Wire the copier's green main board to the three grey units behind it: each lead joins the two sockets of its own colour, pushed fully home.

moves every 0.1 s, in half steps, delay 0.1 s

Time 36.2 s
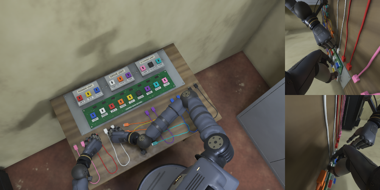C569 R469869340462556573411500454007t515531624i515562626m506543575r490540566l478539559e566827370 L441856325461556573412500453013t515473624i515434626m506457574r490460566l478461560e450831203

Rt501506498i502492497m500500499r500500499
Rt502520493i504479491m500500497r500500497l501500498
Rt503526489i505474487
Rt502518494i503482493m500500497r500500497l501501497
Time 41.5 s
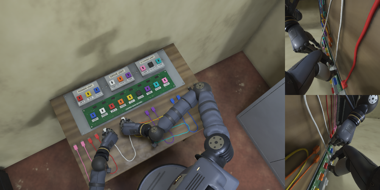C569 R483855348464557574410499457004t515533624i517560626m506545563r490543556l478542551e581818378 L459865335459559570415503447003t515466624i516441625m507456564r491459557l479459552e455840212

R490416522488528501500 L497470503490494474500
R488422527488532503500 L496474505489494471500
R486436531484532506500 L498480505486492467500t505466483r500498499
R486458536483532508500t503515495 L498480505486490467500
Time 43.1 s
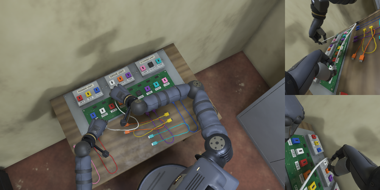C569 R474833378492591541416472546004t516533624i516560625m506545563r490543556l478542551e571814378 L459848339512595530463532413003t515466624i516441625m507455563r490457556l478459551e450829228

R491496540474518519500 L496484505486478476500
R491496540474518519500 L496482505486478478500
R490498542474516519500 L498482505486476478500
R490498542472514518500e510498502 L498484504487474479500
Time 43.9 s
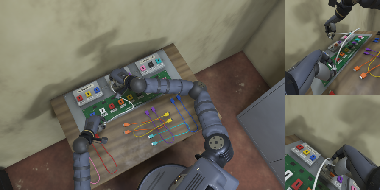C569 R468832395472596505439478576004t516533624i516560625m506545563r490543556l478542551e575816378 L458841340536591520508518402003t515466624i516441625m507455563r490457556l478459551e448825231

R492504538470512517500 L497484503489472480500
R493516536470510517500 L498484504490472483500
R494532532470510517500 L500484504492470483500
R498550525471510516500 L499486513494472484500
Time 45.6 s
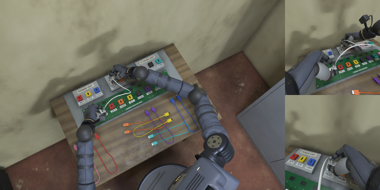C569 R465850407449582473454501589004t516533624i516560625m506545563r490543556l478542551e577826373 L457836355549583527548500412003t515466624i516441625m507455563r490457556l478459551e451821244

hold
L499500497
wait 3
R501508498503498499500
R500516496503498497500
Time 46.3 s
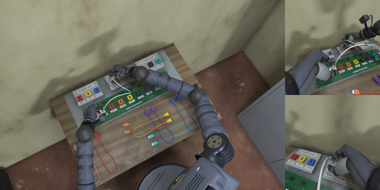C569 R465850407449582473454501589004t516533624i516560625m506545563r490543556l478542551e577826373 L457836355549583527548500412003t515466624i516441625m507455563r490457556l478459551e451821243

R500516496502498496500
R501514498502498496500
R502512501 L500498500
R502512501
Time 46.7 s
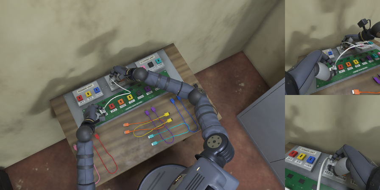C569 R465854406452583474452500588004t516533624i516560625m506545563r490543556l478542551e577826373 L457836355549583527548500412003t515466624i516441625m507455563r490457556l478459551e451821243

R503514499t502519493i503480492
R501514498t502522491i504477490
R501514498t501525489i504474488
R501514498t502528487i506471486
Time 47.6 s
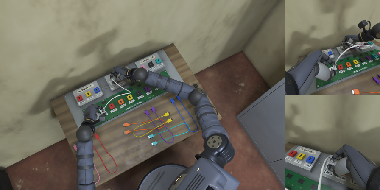C569 R465854406451583474452499588003t517534624i516560625m506545563r490543556l478542551e577827373 L457836355549583527548500412003t515466624i516441625m507455563r490457556l478459551e451821243

R502522496502496496500
R502526496
R502530495500498496500
R502532496500498496500
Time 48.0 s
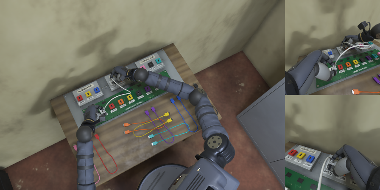C569 R465855406451584475451498587003t517535623i516560625m506545563r490543556l478542551e577827373 L457836354549583527548501412003t515466624i516441625m507455563r490457556l478459551e451821243

R502534496
hold
R502534496
hold
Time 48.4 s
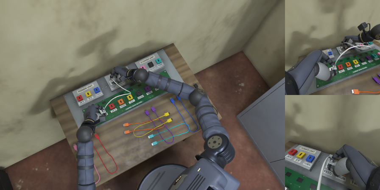C569 R465855406451584475450497587003t518535623i516560625m506545563r490543556l478542551e577827373 L457836354549583527548501412003t515466624i516441625m507455563r490457556l478459551e451821243

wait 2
R501536494500498491500
R501538494500498489500
R500540496500498491500
R502536495499498493500
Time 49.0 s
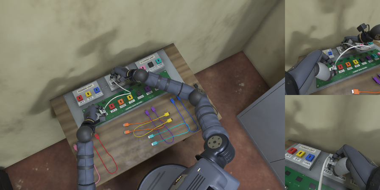C569 R465856406453585476450497586002t518535623i516560625m506545563r490543556l478542551e577827372 L457836354549583527548501412003t515466624i516441625m507455563r490457556l478459551e451821243

hold
R500536496497500492500 Lt506466483
hold
hold
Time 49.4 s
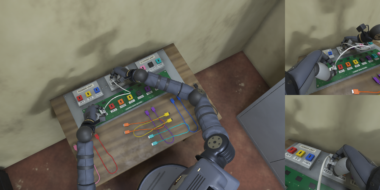C569 R465857406454585476449497586002t518535623i516560625m506545563r490543556l478542551e576827372 L457835354549583527548501412003t515466624i516441625m507455563r490457556l478459551e451821243

hold
R501520498t500517494i503481493
R500508500t500501500i500499500e500490504
R500506500t500499500i500501500
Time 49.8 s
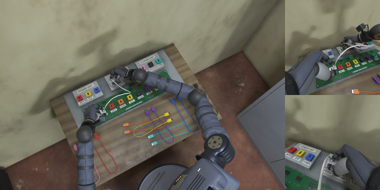C569 R465856406455586476449498586003t518535623i516560626m506545563r490543556l478542551e576827373 L457836354549583527548501412003t516466624i516441625m507455563r490457556l478459551e451821243

Rt500498500i500503500
R502500501t500497499i500503499 L500500500501498498500
R507490503t499495500i500504500m500500502r500499502l500499501 L499500502
R515474507t498495501m500501504r501497503l501498505 L497502503500498500500
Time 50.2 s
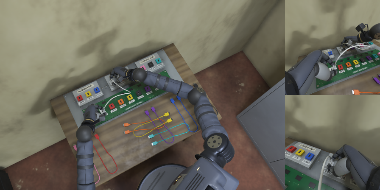C569 R466857406457587475449500586007t518532623i516564626m506545563r490543556l478542551e576825373 L457836355549583528549500413003t516466624i516441625m507455563r490457556l478459551e451821243

R522462510t497497501m500499504r500499505l500499503 L495504506502498501500
R526446511499500502500m500498507r500499503l501499505 L495506511
R526434505m500499506r500501505l501499504 L494506513500498500500
R526434490499502502500t499500500m500501504 L492506514500498500500
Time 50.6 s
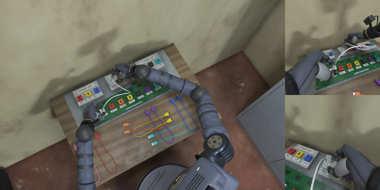C569 R470849408456586475449499586013t516527624i516567626m506544568r490541560l478540555e580822375 L456837356549582529550501413003t516466624i516441625m507455563r490457556l478459551e451821244

R526438472m500500502l500499502 L490506513
R527454453497500501500m500500502r500500502l500500502 L490506513503498499500
R531472441497500503500l500500501 L492508514
R536488433497502503500r500499501 L493518515500498500500
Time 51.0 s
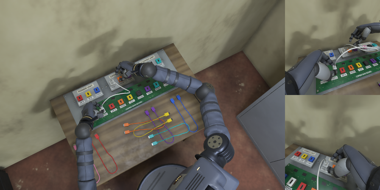C569 R476835403455585475450499587013t515527624i516567626m506544573r490542564l479539559e586819377 L454838359549582530551501414003t516466624i516441625m507455563r490457556l478459551e452821247

R539496428m500500501r500499501 L492526514
R538500425499500502500e547494497 L492542514502498501500
R537500427498500504500 L492554512
R535500432497502503500 L494554508
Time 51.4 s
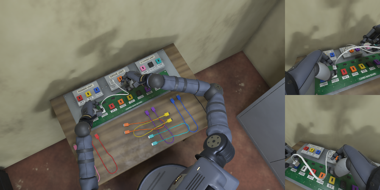C569 R484834387453584474451499587013t515527624i516567626m507544574r490540566l479539560e597818377 L452844363548582531552502414003t516466624i516441625m507455563r490457556l478459551e454822249

R531498440 L496546505
R522500455 L499532502
R514500473 L500518500
R506500487
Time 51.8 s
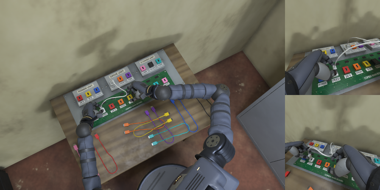C569 R491834374451583474452499588013t515527624i516567626m507544574r490540566l479539560e603818376 L451854364548582531552502415003t516466624i516441625m507455563r490457556l478459551e457826250

hold
L500500500
hold
R500498500499500502500
hold
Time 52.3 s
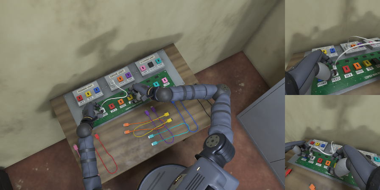C569 R492834372451583474452500588013t515527624i516567626m507544574r490540566l479539560e604818375 L451855364548582531552502415003t516466624i516441625m507455563r490457556l478459551e457826250

hold
hold
L499508502500502500500
L497514501500504500500t504466484
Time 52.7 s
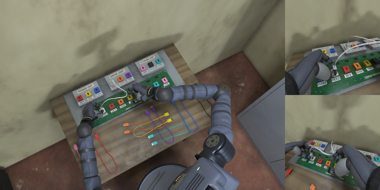C569 R492833372451583473452500588013t515527624i516567626m507544574r490540566l479539560e604818375 L451855364548582531552502414003t516466624i516441625m507455563r490457556l478459551e457826250

L500516500502504501500
L500514500
L500512500500502500500
L501510498
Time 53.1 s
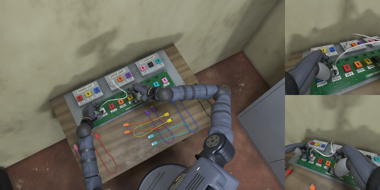C569 R492833372451583473452500588013t515527624i516567626m507544574r490540566l479539560e604818375 L451858364549582531550503413003t515466624i516441625m507455563r490457556l478459551e458827251

L501512498
L501512498
hold
hold
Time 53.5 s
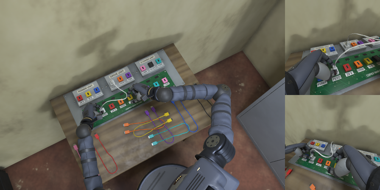C569 R492833372451583473452500588013t515527624i516567626m507544574r490540566l479539560e604818375 L451859364549582531549503413003t516466624i516441625m507455563r490457556l478459551e459827251

L503510499
hold
hold
L503514497497500501500
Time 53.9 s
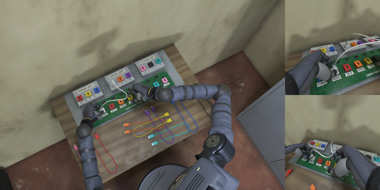C569 R492833372451583473452500588013t515527624i516567626m507544574r490540566l479539560e604818375 L451859364549582531549503413003t516466624i516441625m507455563r490457556l478459551e459827251

L503520497
L503524497496498500500
L504526495495498502500
L506530496
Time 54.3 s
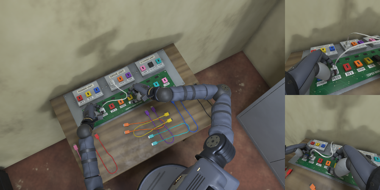C569 R492833372450583473452499588013t515527624i516567626m507544574r490540566l479539560e604818375 L451860364548582531550503414003t516466624i516441625m507455563r490457556l478459551e459828251

L503528497
L504526495
hold
L503526497
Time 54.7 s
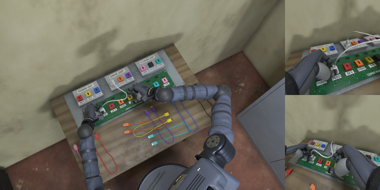C569 R492833372450583474452499588013t515527624i516567626m507544574r490540566l479539560e604818375 L451861364547583531550504414002t516465624i516440625m507455563r490457556l478459551e459828251

hold
hold
R497502501503496499500 L503516499t501482494i503519493
R498502499507492499500 L500506500t500501500i500501500
R500500496513488499500 L500506500t500501500i500499500
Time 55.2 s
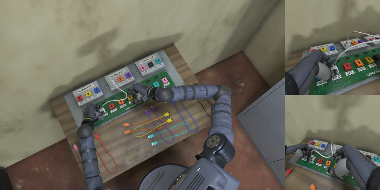C569 R492833372451583474451499587013t515527624i516567626m507544574r490540566l479539560e604818375 L451861364547583531550503414003t516466624i516440625m507455563r490457556l478459551e459828251

R500500491519482497500 L501506498t500502500i500497500
R500498489523478497500 L499500497t500502500i500497500
R500498489525476498500 L494490495t500507500i500493500m500500502r500501502l500501502
R500500489522474499500 L486476492500502500500t499506500m500500504r500504503l500501504
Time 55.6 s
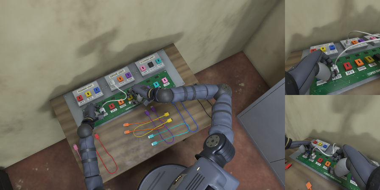C569 R492834371455587479440488579013t515527624i516567626m507544574r490540566l479539560e606817376 L451861364547583529550502413007t516469624i516437626m507455563r490457556l478459551e459828251

R501500487522472499500 L477462488500504500500i499496500m500500505r500501505l500501503e479476493
R501500487522472499500 L476446485499506502500m500500506r500501503l501501505
R501498487522472499500 L478434481499510502500r500499505l501501504
R503498488522472501500 L486424478499512502500l501501504
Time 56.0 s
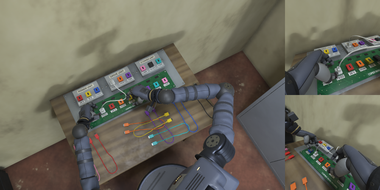C569 R492834369460591486425476562013t515527624i516567626m507544574r490540566l479539560e608814376 L447853361548583528548502412016t516474624i515431626m507455568r490459560l478460555e455823249

R502500490522472501500 L496422470499512502500m500500502r500499503l500500502
R502500490522470501500 L508436453499512502500r500500502l500500501
R500498489521470503500 L513456436499512502500m500500502
R501500487519470502500 L520478417499514502500
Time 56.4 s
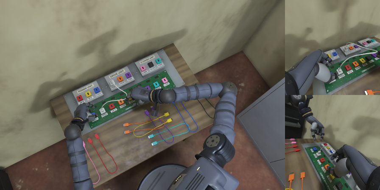C569 R493833367462592493414467539013t515527624i516567626m507544574r490540566l479539560e611811376 L446837354548584523540503408016t516475624i515431626m507455571r490459564l479461559e450818245

R503500488519470502500 L524492406499514502500r500501501
R503500488518470504500 L522498411499512502500m499501501
R503500488518470504500 L518498425499512502500e488508433
R502500490519470502500 L511494446499514502500m500501501e490498454
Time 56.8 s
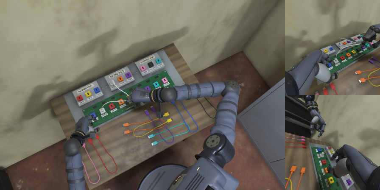C569 R493833364461592498409461512013t515527624i516567626m507544574r490540566l479539560e613808376 L450834335548586518531503405016t516475624i515431626m506456573r490460566l479461559e446822229

R502502490519468502500 L505492465499514502500m500500501
R504502491516468503500 L501490478499514502500
R504502491515470505500 L498488484499514502500
R502500490516470507500 L498488486499512502500
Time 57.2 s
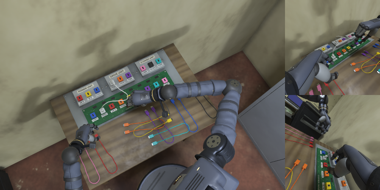C569 R494834362459591501410460485013t515527624i516567626m507544574r490540566l479539560e614805377 L452832326548587513521504402016t516475624i515431626m506456574r490460566l479461559e444821222

R502500490516468507500 L498488486499512502500
R502500490517468506500 L498488486499514502500
R502500490516468507500 L497486488499512502500
R502500490516468507500 L497486488499512502500
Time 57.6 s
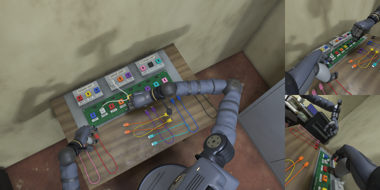C569 R494834360454589502418459459013t515527624i516567626m507544574r490540566l479539560e614805377 L451829322548588508511503401016t516475624i515431626m506456574r490460566l479461559e443819222

R504502491518468508500 L498488486499514502500
R504500491517468510500e496506500 L498488486500512504500
R504502491515470511500 L499488487500512504500
R503500488515470511500 L499486487499512502500
